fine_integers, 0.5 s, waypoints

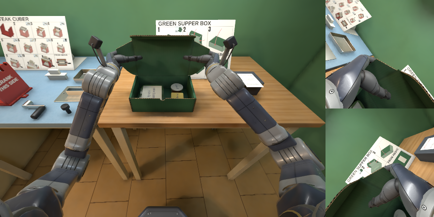R 652 -137 1049, 76 65 -8, 64 -76 -7, 96, tips 15 -8 124, 21 106 124, 4 102 125, -13 103 122, -28 102 103. L 653 136 1049, 76 -64 -9, -64 -77 7, 96, tips 15 8 124, 21 -105 124, 4 -103 125, -12 -102 122, -28 -101 104. Base. Head 0 45. Camera 116 0 1271, 70 0 -71, 0 -100 0
65237,-13681,104936,-18953,-6221,-17027,9600,1518,-848,12399,2135,10557,12427,381,10236,12498,-1276,10294,12176,-2780,10222,10346,65264,13584,104940,19020,-6229,17017,9600,1502,848,12388,2132,-10532,12437,394,-10250,12537,-1248,-10249,12197,-2782,-10117,10403,0,0,0,-6,7854

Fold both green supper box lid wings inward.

63049,-9704,104810,-20703,-4150,-18624,9281,1530,-823,12454,2062,10040,12566,385,10302,12537,-1270,10293,12179,-2772,10129,10341,63099,9542,104886,20770,-4115,18621,9484,1506,856,12386,2032,-10040,12534,399,-10265,12537,-1243,-10260,12196,-2781,-10209,10307,-6,-23,1,-4,7852
